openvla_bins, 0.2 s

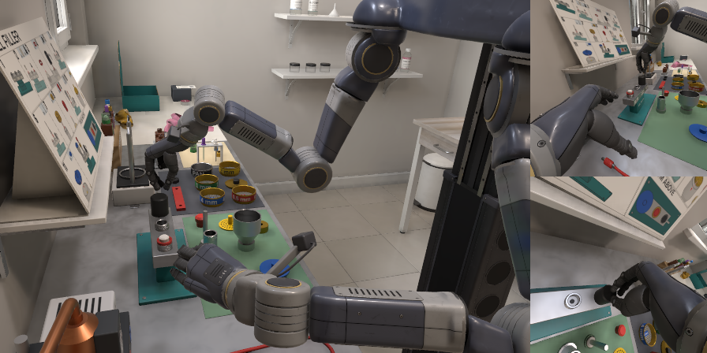R -243 18 994, -6 90 43, -94 -20 27, 5, tips 15 38 123, 24 58 126, 6 58 125, -10 41 59, -21 40 53. L -81 168 713, -10 40 91, 79 58 -17, 96, tips 15 12 123, 21 -106 124, 4 -106 125, -13 -107 122, -28 -104 102. Base. Camera 619, 5 -91 -40

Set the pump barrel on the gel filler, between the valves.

144 130 125 128 109 119 125 128 122 128 127 134 127 129 136 128 128 128 130 128 128 129 128 128 128 128 128 128 255 128 128 128 128 128 128 128 128 128 128 128 128 128 128 128 128 128 128
